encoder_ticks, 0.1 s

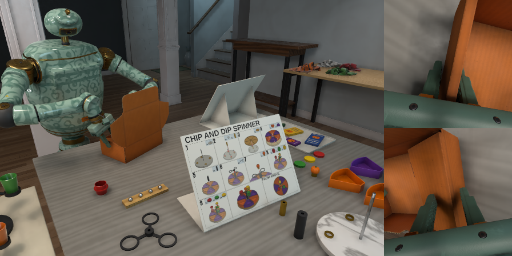R joints 75 43 -78 113 93 -85 95, 479 -116 83, 17 30 -94, -1 -95 -30, 37. L joints 61 34 -75 111 68 -102 100, 492 122 20, 38 -3 -92, -6 -100 1, 20. Torso joints 272. Base. Camera 1381 -860 617, -49 78 -39, 85 53 -1
2897,2539,1161,3337,3103,1077,3127,37,2738,2440,1196,3315,2822,892,3189,20,272,0,0,2048

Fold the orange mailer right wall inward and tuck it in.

2932,2475,1080,3373,2993,949,3312,37,2720,2437,1187,3300,2768,921,3183,20,271,0,0,2048
